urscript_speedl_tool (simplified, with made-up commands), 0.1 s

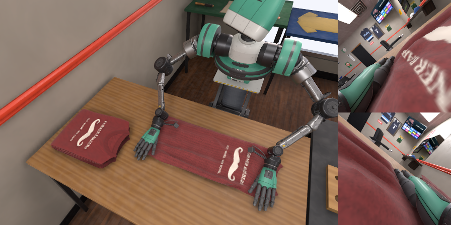R -130 999 614, -19 90 -40, -40 -44 -80, 29, tips 56 104 75, 27 143 97, 4 153 102, -18 145 98, -40 123 86. L 380 1000 380, -20 90 -40, 39 45 81, 30, tips 56 -104 74, 27 -144 97, 4 -154 102, -18 -145 97, -40 -123 85. Base. Camera 1746, -2 74 67, 100 3 0

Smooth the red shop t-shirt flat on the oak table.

right: speedl(in_tool([0.001, -0.001, 0.016, 0.00, 0.00, 0.00]), a=5)
right: rq_move(173)
right: set_thumb([0.000, 0.000, 0.000])
right: set_index([0.000, 0.000, 0.000])
right: set_middle([0.000, 0.000, 0.000])
right: set_ring([0.000, 0.000, 0.000])
right: set_little([0.000, 0.000, 0.000])
left: speedl(in_tool([0.000, 0.000, 0.000, 0.00, 0.00, 0.00]), a=5)
left: rq_move(171)
left: set_thumb([0.000, 0.000, 0.000])
left: set_index([0.000, 0.000, 0.000])
left: set_middle([0.000, 0.000, 0.000])
left: set_ring([0.000, 0.000, 0.000])
left: set_little([0.000, 0.000, 0.000])
set_base([0.000, 0.000, 0.00])
